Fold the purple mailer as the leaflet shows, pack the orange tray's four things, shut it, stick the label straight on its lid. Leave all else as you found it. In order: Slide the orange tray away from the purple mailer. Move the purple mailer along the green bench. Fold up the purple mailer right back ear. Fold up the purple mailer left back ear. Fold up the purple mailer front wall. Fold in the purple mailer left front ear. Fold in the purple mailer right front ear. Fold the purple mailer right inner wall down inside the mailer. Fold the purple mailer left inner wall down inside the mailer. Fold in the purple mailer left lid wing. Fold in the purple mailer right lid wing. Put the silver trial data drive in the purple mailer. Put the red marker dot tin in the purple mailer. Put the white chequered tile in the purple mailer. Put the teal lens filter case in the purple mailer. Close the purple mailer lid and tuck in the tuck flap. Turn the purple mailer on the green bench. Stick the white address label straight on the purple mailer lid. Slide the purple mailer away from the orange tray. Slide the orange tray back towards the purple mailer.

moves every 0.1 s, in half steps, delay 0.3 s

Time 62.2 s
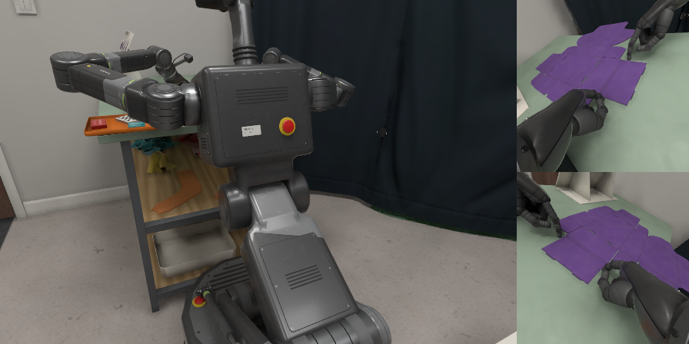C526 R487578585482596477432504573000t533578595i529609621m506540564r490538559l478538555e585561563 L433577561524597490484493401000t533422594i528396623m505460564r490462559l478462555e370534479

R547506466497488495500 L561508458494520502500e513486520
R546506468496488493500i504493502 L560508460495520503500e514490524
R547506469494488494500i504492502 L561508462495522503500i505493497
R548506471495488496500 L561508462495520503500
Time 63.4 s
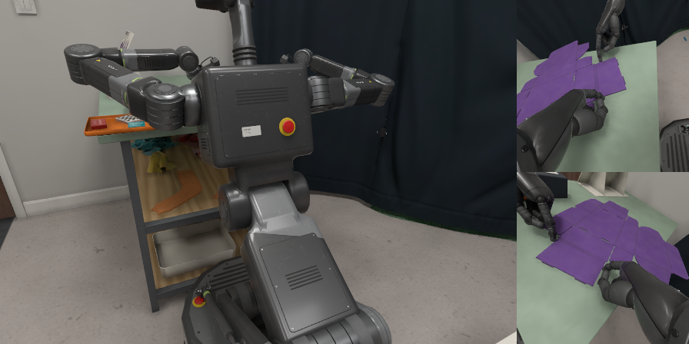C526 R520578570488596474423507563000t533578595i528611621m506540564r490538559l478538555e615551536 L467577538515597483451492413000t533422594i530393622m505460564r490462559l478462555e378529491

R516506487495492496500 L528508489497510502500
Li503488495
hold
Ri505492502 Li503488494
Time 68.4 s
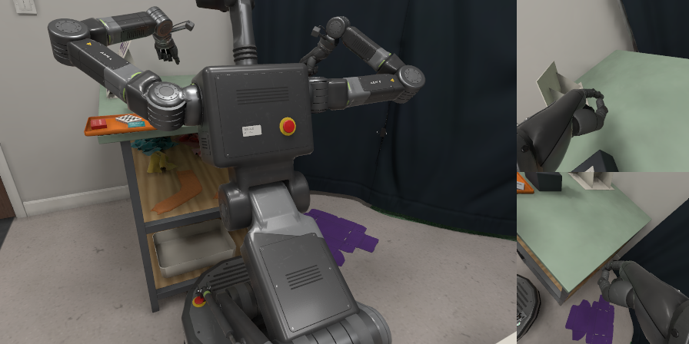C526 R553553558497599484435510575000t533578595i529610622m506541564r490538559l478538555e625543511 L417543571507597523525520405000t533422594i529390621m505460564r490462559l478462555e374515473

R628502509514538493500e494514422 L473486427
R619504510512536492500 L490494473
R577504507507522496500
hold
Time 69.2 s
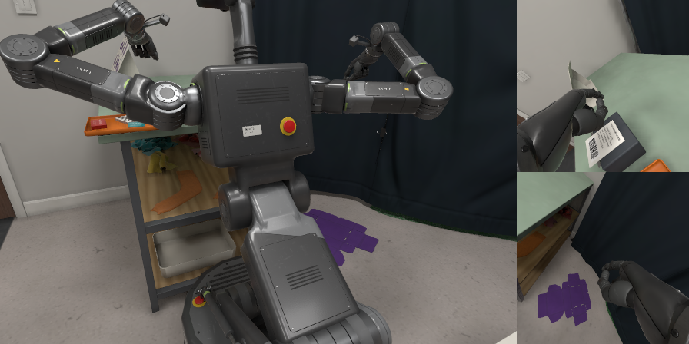C526 R598555562499600500475500597000t533578595i529610622m506541564r490538559l478538555e626546476 L406537543507596529524526406000t533422594i529390621m505460564r490462559l478462555e366524445

R526482495508558495500
R530478495512570492500e491468475
R531478496512574492500e491464487
R532478498512574492500e492456496
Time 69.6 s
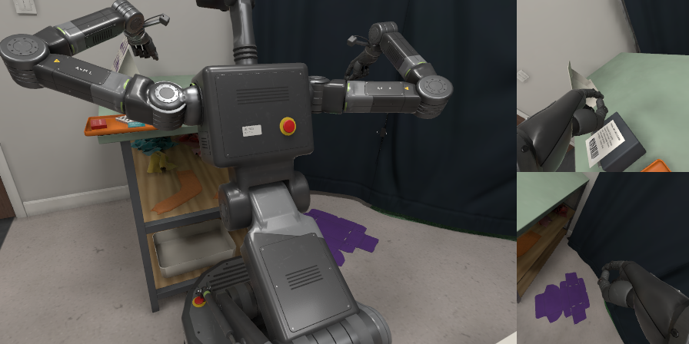C526 R599553563501600502491498600000t533578595i529610622m506541564r490538559l478538555e625543473 L406537544507596528524526406000t533422594i529390621m505460564r490462559l478462555e366524445

R532478498512574492500e493448507
R531480496512574492500e493444519
R531480496510574493500e494442530
R532480498510574493500e490438540
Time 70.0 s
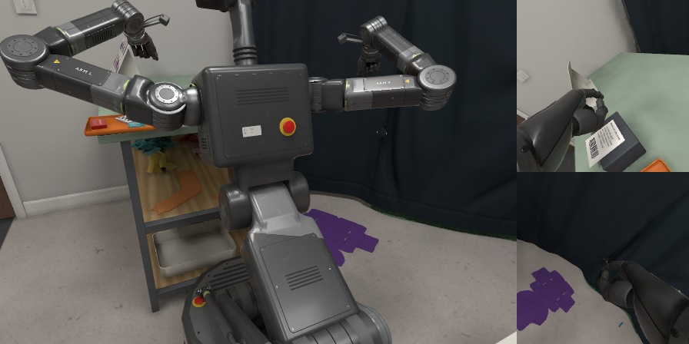C526 R607549562510599507543489590000t533578595i529610622m506541564r490538559l478538555e624534472 L406537543507596528524526406000t533422594i529390621m505460564r490462559l478462555e366524445

R533480500512574492500e479422538
R531480499512574492500e466406536
R529478497510570493500e464412540
R518486498506544494500e477448530
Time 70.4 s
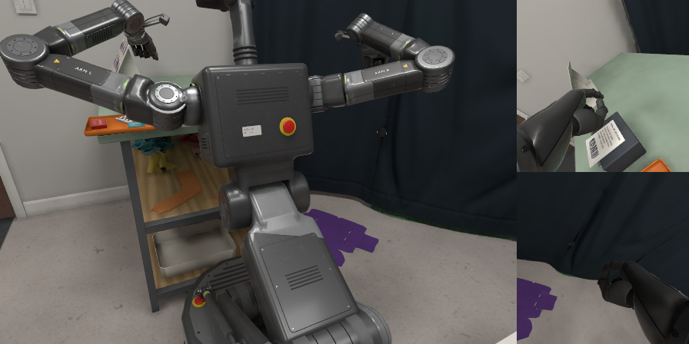C526 R613545562518598508579481559000t533578595i529610622m506541564r490538559l478538555e622524477 L406537543507596528524526406000t533422594i529390621m505460564r490462559l478462555e366524445

hold
R502500499500502500500
hold
hold
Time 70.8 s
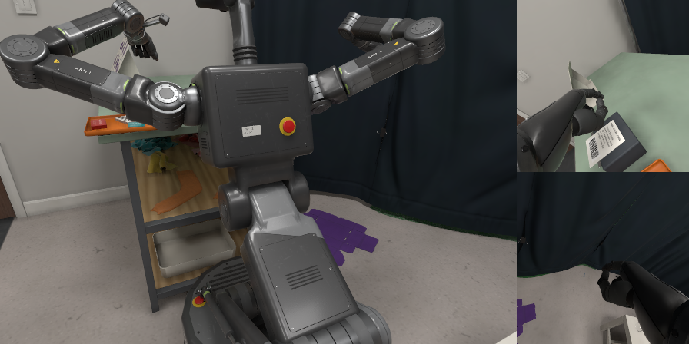C526 R619542562526597504595474516000t533578595i529610622m506541564r490538559l478538555e616508484 L406537544507596528524526406000t533422594i529390621m505460564r490462559l478462555e366524445

R498500501501498502500
R493502507499494503500
R487508516500490507500
R479514526499484510500e515526523
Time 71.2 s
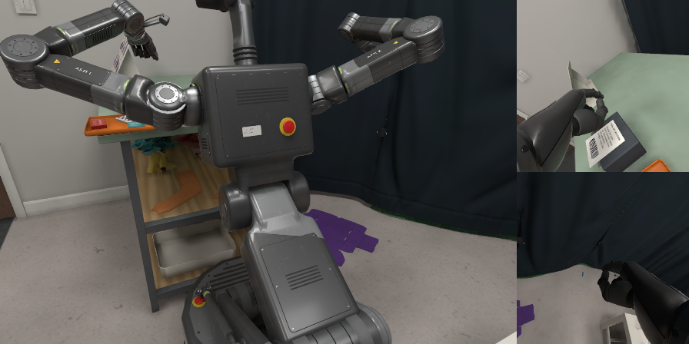C526 R619542562526597504595474516000t533578595i529610622m506541564r490538559l478538555e616508484 L406537543507596528524526406000t533422594i529390621m505460564r490462559l478462555e366524445

R471518536498480516500e522538533
R460522545498474518500e523542542
R450524552499468520500e522548548
R439524557500462522500e519556554
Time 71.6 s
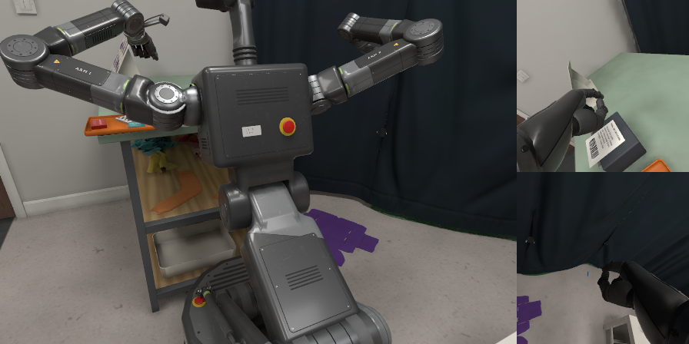C526 R616544565521598505595479522000t533578595i529610622m506541564r490538559l478538555e618511487 L406537543507596528524526406000t533422594i529390621m505460564r490462559l478462555e366524445

R428520562502458525500e517562563
R416516562503454527500e512564569
R405510563503450527500e506568578
R395504559506448527500e494570585
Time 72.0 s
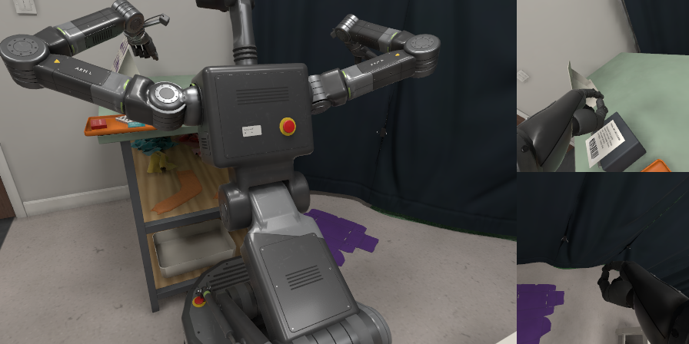C526 R605550577505600506590493544000t533578595i529610622m506541564r490538559l478538555e622521497 L406537543507596528524526406000t533422594i529390621m505460564r490462559l478462555e366524445

R386496556509446525500e487570585
R379488549511444524500e476564587
R373482540512442521500e466562590
R367478527514440517500e457554591
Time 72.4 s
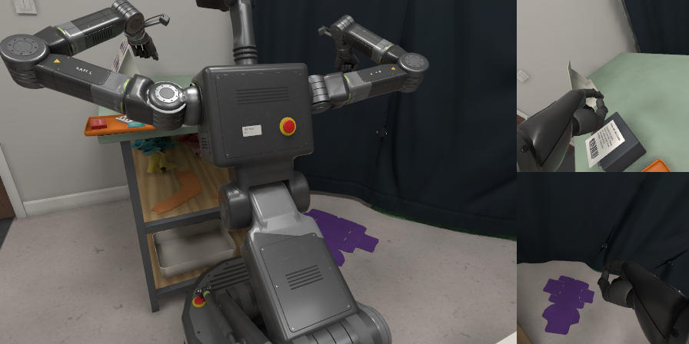C526 R585552590483598506568507573000t533578595i529610622m506541564r490538559l478538555e623535514 L406537544507596528524526406000t533422594i529390621m505460564r490462559l478462555e366524445

R363476514515442512500e447542587
R360476501517442503500e437530587
R358474488521444496500e431514581
R361470474524446489500e430502575
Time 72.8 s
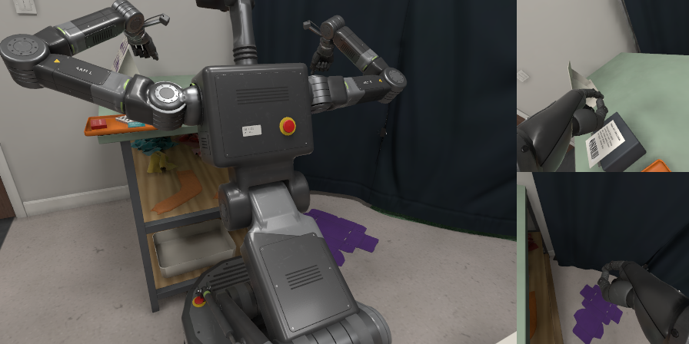C526 R557550599466594503530508595000t533578595i529610622m506541564r490538559l478538555e616549534 L406537544507596528524526406000t533422594i529390621m505460564r490462559l478462555e366524445

R368468463526448485500e425486568
R380470456527454482500e429480559
R398472454527460482500e437474546
R414476453525464484500e440470537
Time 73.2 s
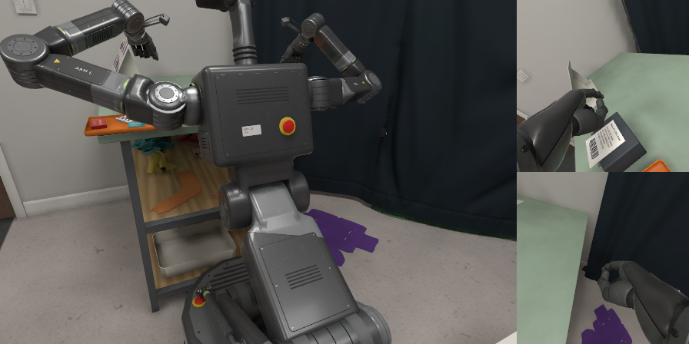C526 R527544598468595502488494599000t533578595i529610622m506541564r490538559l478538555e601552552 L406537544507596528524526406000t533422594i529390621m505460564r490462559l478462555e366524445

R429478458523472485500e449470529
R445482464520478487500e457472521
R462486472515484490500e471480514
R478492481508488495500
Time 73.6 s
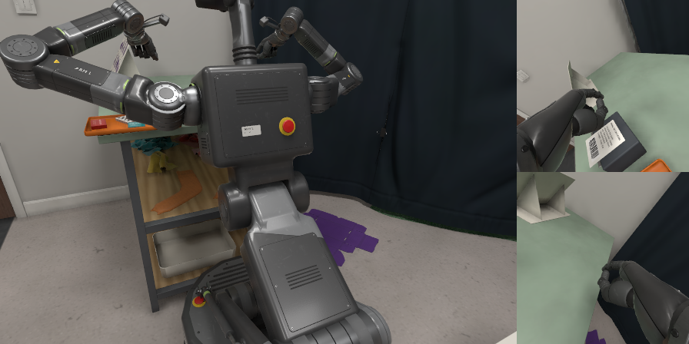C526 R505539589479597512457480588000t533578595i529610622m506541564r490538559l478538555e587547563 L406537543507596528524526406000t533422594i529390621m505460564r490462559l478462555e366524445

R491494489
hold
hold
hold
